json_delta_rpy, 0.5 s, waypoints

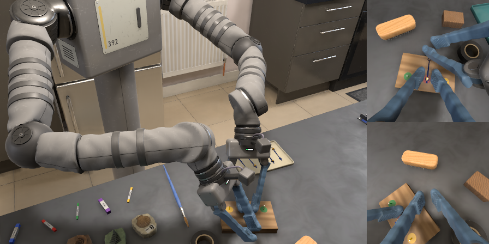R 718 -146 38, 60 16 -79, 26 -97 0, 14. L 672 -95 38, 40 -41 -82, -71 -70 0, 14. Camera 904 -542 650, -57 57 -60, 71 71 0

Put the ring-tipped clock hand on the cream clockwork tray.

{"right": {"position": {"x": -0.8, "y": 0.9, "z": 3.0}, "rotation": {"roll": -0.1, "pitch": 0.2, "yaw": 0.0}, "grip": 0.12}, "left": {"position": {"x": 0.1, "y": 0.0, "z": -1.0}, "grip": 0.05}}
